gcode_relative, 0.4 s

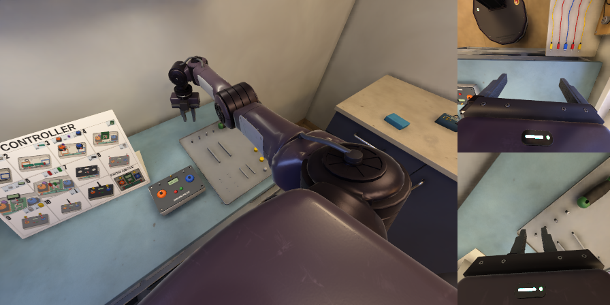R 669 -380 106, -1 1 -100, -71 -71 0, 30. L 338 279 232, 0 0 -100, 24 97 0, 110. Base. Head -46 52. Camera 109 -54 650, 43 -45 -79, -72 -70 0

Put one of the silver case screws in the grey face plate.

T1 G91 G1 X1.9 Y-2.5 Z-4.1
T2 G91 G1 X0.4 Y-0.3 Z0.0
